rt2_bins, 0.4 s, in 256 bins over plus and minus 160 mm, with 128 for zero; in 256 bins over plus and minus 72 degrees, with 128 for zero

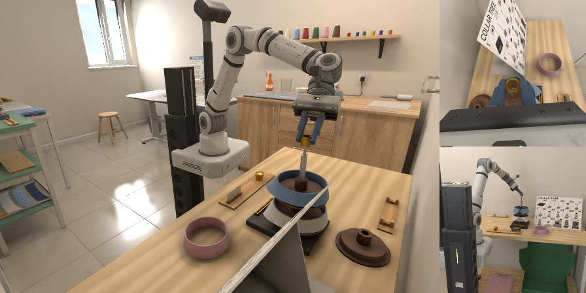R 604 -303 292, 2 -71 -71, -100 -5 1, 25. Base. Camera 774 -897 500, -56 74 -36, 80 59 -3

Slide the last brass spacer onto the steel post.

0 128 128 121 128 128 128 254 128 128 128
